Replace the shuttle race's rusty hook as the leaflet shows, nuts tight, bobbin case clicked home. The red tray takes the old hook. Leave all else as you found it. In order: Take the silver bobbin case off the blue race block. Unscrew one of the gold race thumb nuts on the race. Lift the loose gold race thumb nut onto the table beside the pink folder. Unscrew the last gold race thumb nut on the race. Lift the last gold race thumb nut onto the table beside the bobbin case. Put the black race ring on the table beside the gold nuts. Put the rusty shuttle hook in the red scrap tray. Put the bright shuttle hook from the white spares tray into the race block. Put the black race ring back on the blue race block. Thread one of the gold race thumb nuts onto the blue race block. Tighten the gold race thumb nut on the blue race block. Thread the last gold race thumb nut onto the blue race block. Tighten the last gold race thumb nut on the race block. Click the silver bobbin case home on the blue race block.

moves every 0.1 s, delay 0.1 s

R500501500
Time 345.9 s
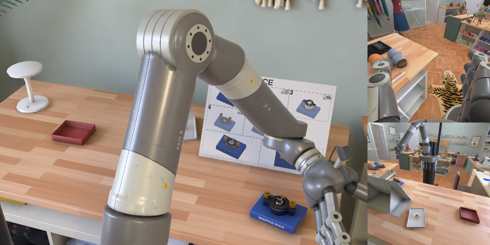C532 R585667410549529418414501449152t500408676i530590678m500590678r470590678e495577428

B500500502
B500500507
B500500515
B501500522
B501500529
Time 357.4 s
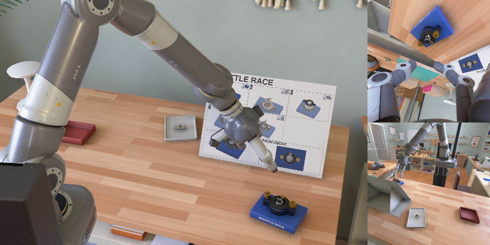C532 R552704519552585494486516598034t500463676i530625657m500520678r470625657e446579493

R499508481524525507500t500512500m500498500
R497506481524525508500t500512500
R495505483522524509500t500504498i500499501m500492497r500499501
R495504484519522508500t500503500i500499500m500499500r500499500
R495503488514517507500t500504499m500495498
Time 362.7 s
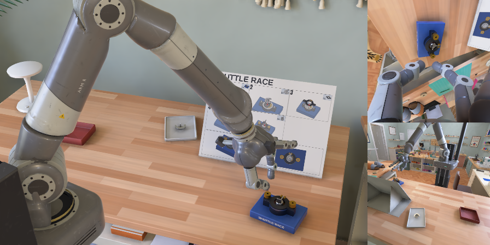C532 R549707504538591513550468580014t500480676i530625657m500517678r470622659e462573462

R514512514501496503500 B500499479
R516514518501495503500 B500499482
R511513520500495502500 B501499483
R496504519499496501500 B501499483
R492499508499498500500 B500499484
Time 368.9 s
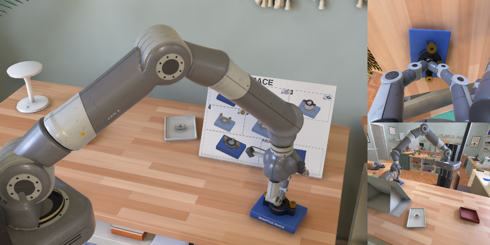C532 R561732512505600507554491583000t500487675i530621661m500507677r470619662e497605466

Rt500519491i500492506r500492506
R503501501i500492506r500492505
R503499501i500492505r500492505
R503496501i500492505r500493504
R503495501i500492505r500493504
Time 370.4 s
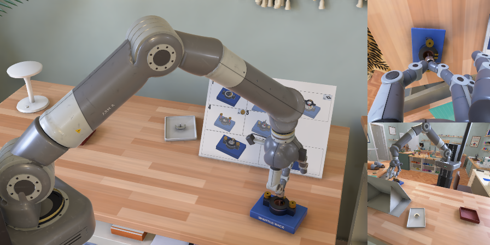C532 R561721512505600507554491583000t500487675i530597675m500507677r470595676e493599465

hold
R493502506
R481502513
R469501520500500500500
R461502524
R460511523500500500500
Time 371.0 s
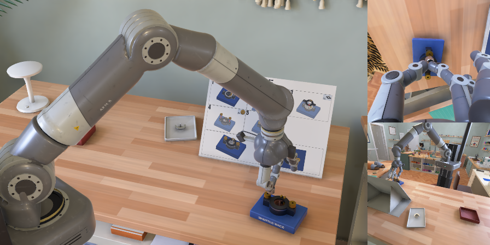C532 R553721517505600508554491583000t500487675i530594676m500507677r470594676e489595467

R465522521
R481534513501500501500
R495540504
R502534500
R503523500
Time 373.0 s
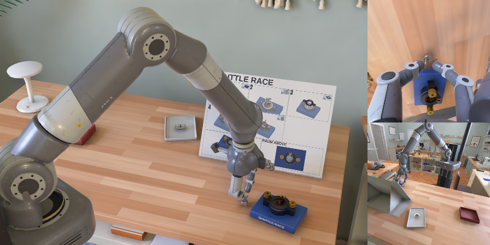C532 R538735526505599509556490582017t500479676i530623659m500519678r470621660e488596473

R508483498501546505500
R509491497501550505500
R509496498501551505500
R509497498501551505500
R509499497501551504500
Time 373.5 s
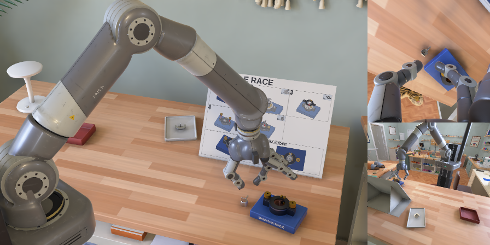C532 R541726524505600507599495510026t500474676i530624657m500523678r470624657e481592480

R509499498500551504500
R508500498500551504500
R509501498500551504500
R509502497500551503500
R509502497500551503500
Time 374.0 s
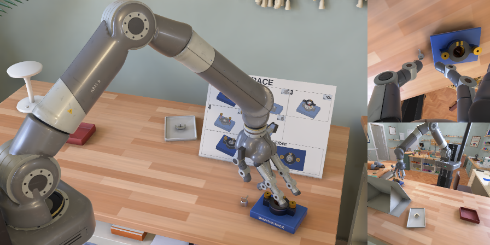C532 R545724523503600505562502422026t500474676i530624657m500523678r470624657e478596491

R509502498500551503500
R509502498500551503500
R509503498499551502500
R509503498499551502500
R509502498499551502500
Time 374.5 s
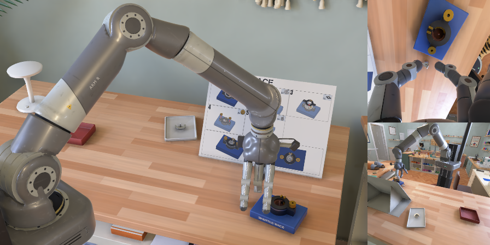C532 R548724521502600503468504405026t500474676i530624657m500523678r470624657e475602502

R509502498499551502500
R509503498499551501500
R509503498499551501500
R509502498499549501500e465506530
R509502497499546501500e463511533
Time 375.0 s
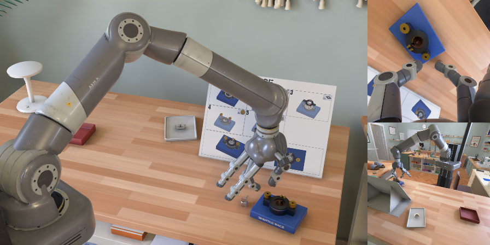C532 R552724520501600501403501476026t500474676i530624657m500523678r470624657e473612512

R507503498499536501500e459517538
R505503501500523500500e458518538
R504502501500511500500e460508530
hold
hold
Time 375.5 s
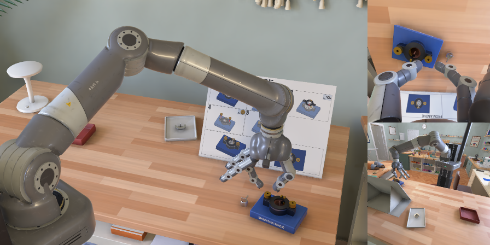C532 R554724519500600500406500534026t500474676i530624657m500523678r470624657e471624520

hold
hold
hold
R502510500e463503524
R502518500e463512528
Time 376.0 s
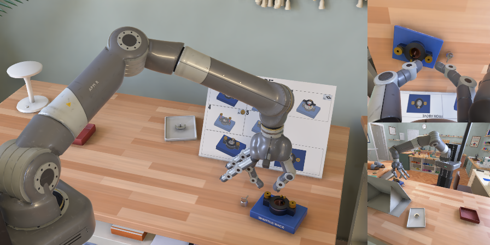C532 R554724519500600500406500534026t500474676i530624657m500523678r470624657e471624520

R502519501e464509526
R503515501
R502510500500501500500
hold
hold
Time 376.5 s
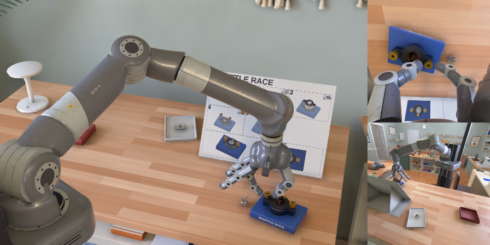C532 R554731519500600500406500534026t500474676i530624657m500523678r470624657e471630523

Rt500504500m500496500
R503502500
Rt500504500m500496500
Rt500504500m500496500
Rt500502499m500496499r500499501
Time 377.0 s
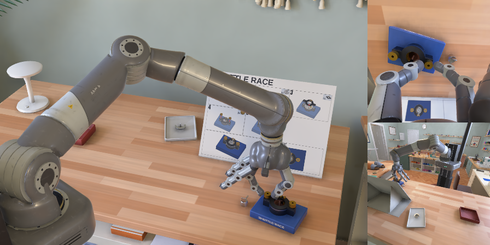C532 R554731519500600500406500534019t500478676i530624657m500520678r470624657e471630523

Rt500509496i500496503m500485494r500496504
Rt500516493i500493506m500475488r500493506
Rt500517493i500492506m500475488r500492506
Ri500492506m500476489r500492506
Ri500492506r500492506
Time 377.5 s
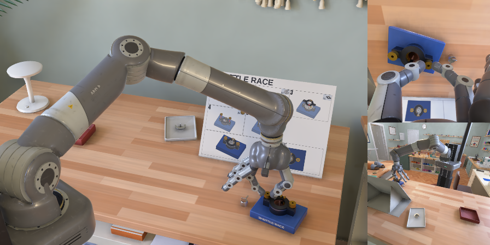C532 R554731519500600500406500534012t500481674i530617663m500516677r470616663e471630523

Rt500515494i500492505r500492505
R502502501499496501500t500516493i500492505m500474488r500492505
R502502501499478501500t500517493i500492505m500473487r500492505
R503502501500458500500t500518493i500492505m500472487r500492505
R503502500500450500500i500492505r500492505
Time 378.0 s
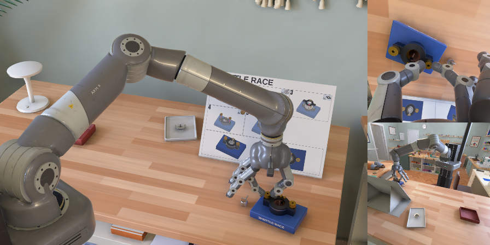C532 R554731519500600500401500511012t500481674i530605671m500516677r470605671e472629522

R502502501500449501500i500493503r500493503
R502503501500448501500
R502503501500448501500
R502503501500449500500i500498501m500472486r500498501
R502503501500449500500
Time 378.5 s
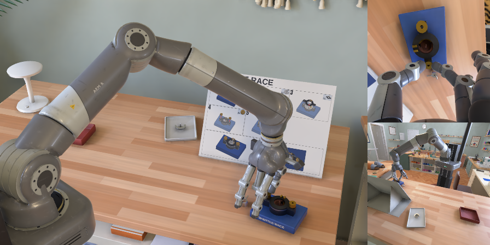C532 R554731519500600500437500423011t500481675i530596675m500516677r470596675e476619514

R502502501500449501500
R503503501500449501500
R502503501500449500500
R502502501500449500500
R502503501499449501500
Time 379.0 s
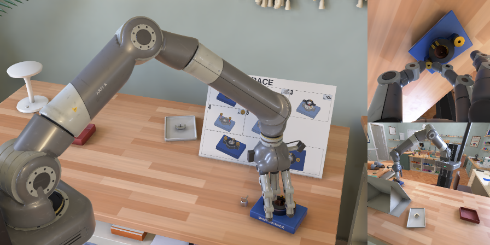C532 R554731518501600500530500405011t500482675i530595676m500516677r470595676e480611504

R502503501499449501500
R502503501500449501500
R502503501500449501500
R502503501500449500500
R502503501500449500500
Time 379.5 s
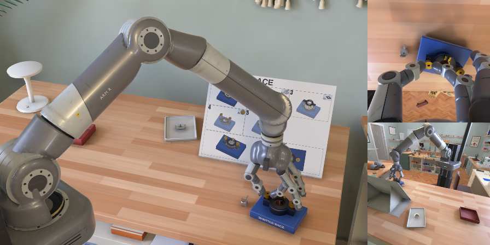C532 R554731519500600500596500473011t500482675i530595676m500516677r470595676e485606494

R502503501500449501500
R502503501500449501500
R502503501500449500500
R502503501500449500500
R502503501499449501500
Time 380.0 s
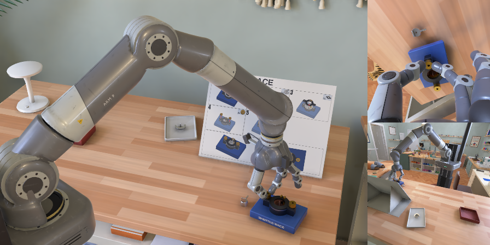C532 R554731519501600500575499566011t500482675i530595676m500516677r470595676e490604484

R502503500499449501500
R502503500500449501500
R502503500500449500500
R502503500500449500500
R502503500500449501500
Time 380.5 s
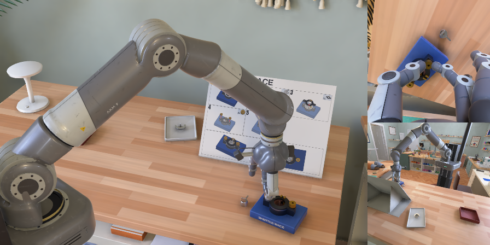C532 R554731519501600500485500599011t500482675i530595676m500516677r470595676e494604475

R502503500500449501500
R502503500500449501500
R502503501500449500500e487487510
R502503501500449500500t500513495m500478490
R502501501499449501500t500504498m500492497
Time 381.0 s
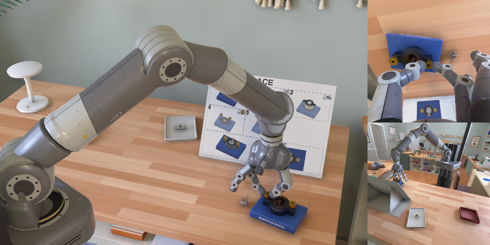C532 R554731519501600500409500541011t500482675i530595676m500516677r470595676e497605466

R503499500499453501500t500499500m500501500
R503499501500471501500t500498500m500502500
Rt500497500m500503500
Rt500497500m500503500
R503502500500501500500t500497500i500507497m500503500r500507497
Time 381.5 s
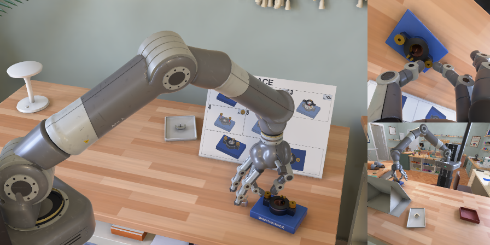C532 R554730519500600500401500487017t500479675i530595676m500519677r470595676e499606461

Rt500497500i500517491m500503500r500517491
Rt500497501i500519489r500520488
R502502501500504500500i500516489m500502501r500519487
R502502501500522500500i500513490r500514490
R502502501500541501500i500510492r500509493
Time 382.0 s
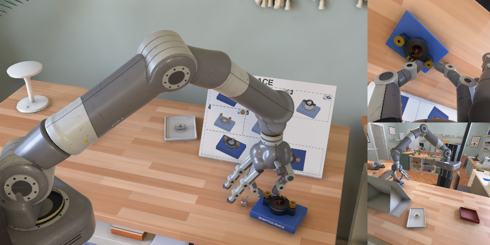C532 R554730519500600500400500495024t500475676i530616664m500523678r470618663e499606461

R502502501500549501500r500504496
R503502501499551500500i500503497
R503502501499551500500r500502498
R502502501500551500500i500501499r500503497
R502501500500551500500r500503497
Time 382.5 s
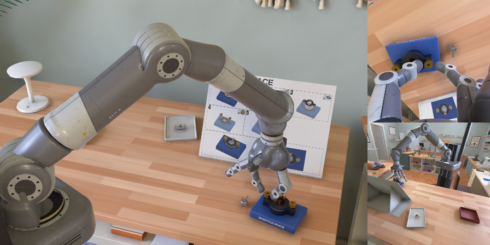C532 R554730519500600500438500578025t500475676i530624658m500523678r470621661e496604469

R503501500500551500500r500505496
R502502501500551500500r500503497
R502502501499551501500
R502502500499551501500r500505496
R503502501500551500500r500505496
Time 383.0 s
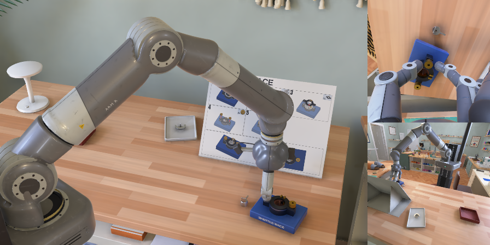C532 R554730519500600500532500595025t500475676i530624657m500523678r470619662e492603477

R502502501500551500500
R502502500500551500500
R502503500499550500500
R502502501500550500500
R502502501500551500500
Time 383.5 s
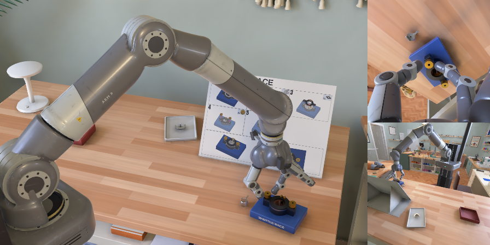C532 R554730519500600500597500525025t500475676i530624657m500523678r470624657e488604486

R503502500500551500500
R503502501500551500500
R502502501500551501500
R502502500499551501500
R503502501499551500500
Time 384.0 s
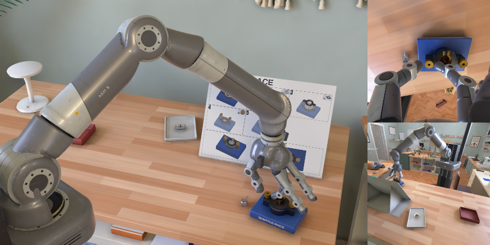C532 R554730518500600500573500432025t500475676i530624657m500523678r470624657e484607496

R503502501500550500500
R502502501500550500500e460499539
R503502500499551500500
R503503501499551500500
R503504501500551500500
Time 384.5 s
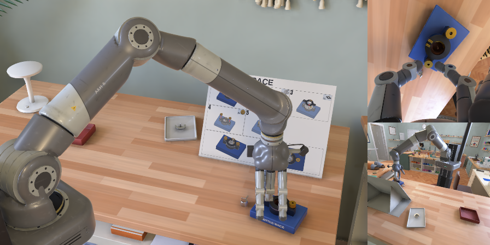C532 R554730518500600500483500401025t500475676i530624657m500523678r470624657e479612507

R503504500500550500500
R502503501499550500500
R502502501499551500500
R502503501500551500500
R503505500500551500500t500504500m500495500
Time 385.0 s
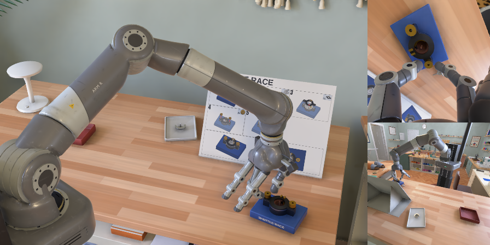C532 R554730519500600500408500461025t500475676i530624657m500523678r470624657e474621516

R503505500500551500500t500505500
R503504501500547500500t500505500m500494500
R502503501500529501500t500501500m500497499
Rt500505498i500497503m500491496r500498501
Rt500510496i500493506m500484493r500494505
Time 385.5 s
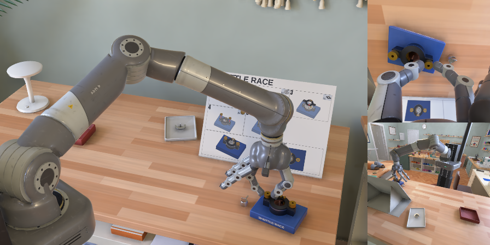C532 R554731519500600500406500535017t500478676i530624657m500519678r470624657e471630522

R502502500499499500500t500512495i500493506m500481492r500493506
Rt500512495i500492506m500481492r500492506
R503502501500496500500t500513495i500492506m500480492r500492506
R503502500500478500500i500492506r500492506
R502502500500458501500i500492505r500492505
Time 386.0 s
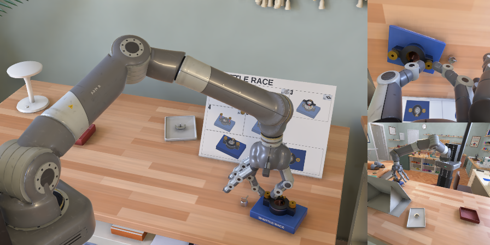C532 R554731519500600500404500527014t500480675i530613666m500517677r470613666e471630522

R503502500499450501500i500492505r500492505
R503502501500449500500i500492505r500492505
R502501501500449500500i500492504r500492505
R502502501500449500500
R503502501500449501500
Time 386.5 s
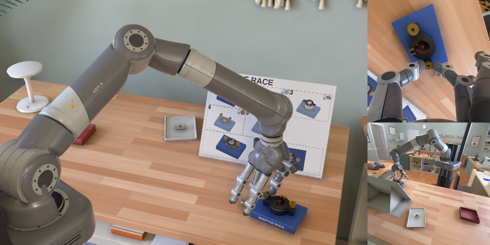C532 R554731518500600500422500437013t500480675i530601674m500517677r470601674e475620515

R502502501500449501500t500511496i500495502m500482493
R502502501500448500500
R502501501500448500500
R502502501500449500500
R502502501500450501500
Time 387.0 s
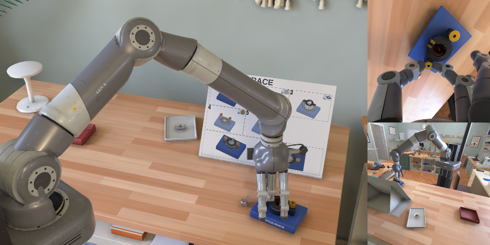C532 R554731518500600500511500401013t500480675i530595676m500517678r470599675e479612506

R502501501500449501500m500483493
R502502501500449500500t500510496
R502502501500449500500
R502502501500449501500
R502502501500449501500
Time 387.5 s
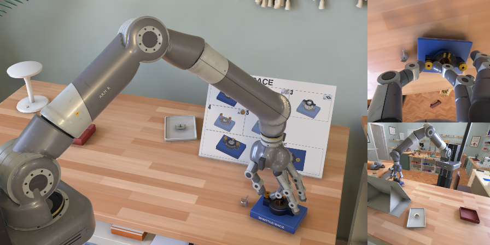C532 R554731519500600500589500455013t500481675i530595676m500517678r470599675e484607496

R502502500500449500500
R502502500500449500500
R502502500499449501500
R502502501499449501500
R502502501500449501500
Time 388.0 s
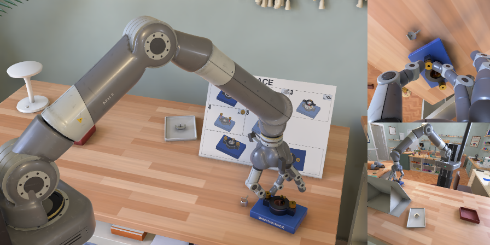C532 R554731519500600500587500550013t500480675i530595676m500517678r470599675e489604486

R502502500500449501500
R502502500500449500500
R502502500500449500500
R502502500500449501500
R503502500499449501500
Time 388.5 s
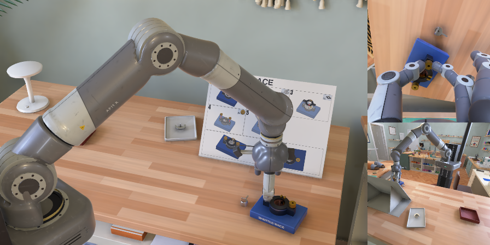C532 R554731519501600500505500600013t500481675i530595676m500517678r470599675e493604476

R502502501499449500500
R502501500500449500500
R503502500500449501500
R503502501500449501500e488487509
R502501501500449501500t500508497m500487495
